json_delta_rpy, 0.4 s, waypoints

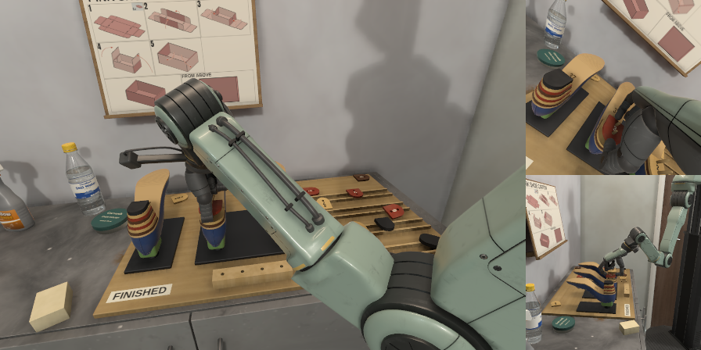R 604 179 132, 2 -3 -100, 94 -35 3, 27, tips 22 24 129, 22 88 131, 8 54 76, -14 51 68. Base. Camera 144 282 423, 80 -41 -43, -47 -88 -5

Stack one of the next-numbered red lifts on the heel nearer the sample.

{"arm": {"position": {"x": 0.6, "y": -0.7, "z": -10.0}, "rotation": {"roll": 0.0, "pitch": 0.0, "yaw": 3.6}, "grip": 0.11, "thumb": {"thumb_x": 0.0, "thumb_y": 8.9, "thumb_z": -2.9}, "index": {"index_x": 1.7, "index_y": -11.0, "index_z": -3.9}, "middle": {"middle_x": 0.0, "middle_y": 0.0, "middle_z": 0.3}, "ring": {"ring_x": 0.0, "ring_y": 0.1, "ring_z": 0.8}}, "base": {"forward": 0.1, "left": 0.0, "turn_left": 0.0}}
